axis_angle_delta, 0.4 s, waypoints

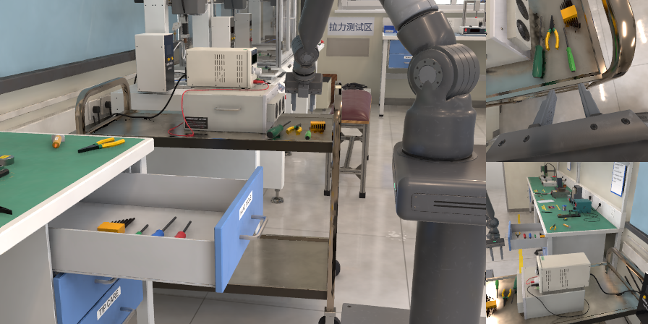R 409 -493 190, 7 -54 -84, -100 -9 -3, 44. Camera 200 1349 520, 21 -94 -27, -98 -21 0

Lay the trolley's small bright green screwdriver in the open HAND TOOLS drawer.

position: 0.0 -3.4 0.1; rotation: -0.43 0.89 0.12 0.8
